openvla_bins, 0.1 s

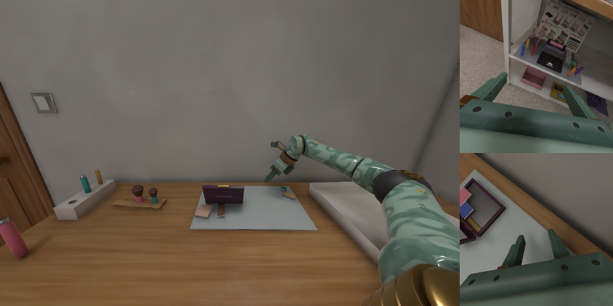R 182 114 706, -42 70 58, 61 -25 75, 46. L -409 556 -17, -15 18 97, 98 -13 17, 110. Base. Head -46 19. Camera 1203, 0 -95 -32

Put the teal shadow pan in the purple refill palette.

141 128 127 130 115 128 106 128 128 128 128 128 128 255 128 128 128 128 128
